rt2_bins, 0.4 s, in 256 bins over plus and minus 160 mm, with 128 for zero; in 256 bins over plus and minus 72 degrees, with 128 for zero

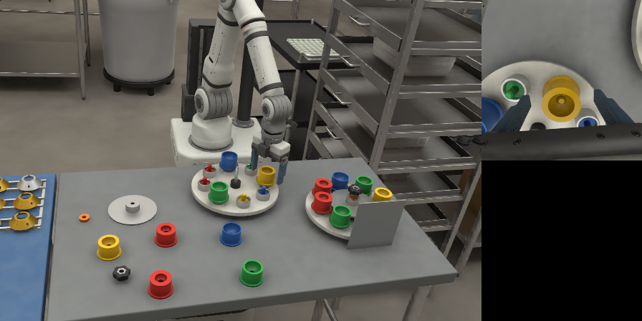R 392 117 72, 0 0 -100, 81 59 0, 94. Base. Camera 1642 -316 912, -82 23 -52, 21 97 10

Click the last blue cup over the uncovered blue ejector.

0 139 120 153 128 128 128 38 128 128 128
